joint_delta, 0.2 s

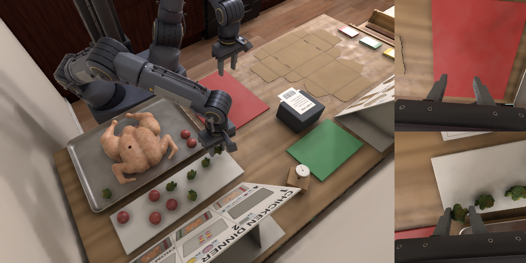R joints -30 67 -2 49 -17 74 39, 580 72 48, 0 0 -100, -8 -100 0, 32. L joints -23 3 -28 114 -21 63 4, 358 290 134, 0 0 -100, 0 -100 0, 49. Torso joints 491. Base. Camera 904 -173 742, -50 28 -82, 56 82 -7

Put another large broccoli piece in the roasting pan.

R514411495605498475492498 L474557529484522468545503
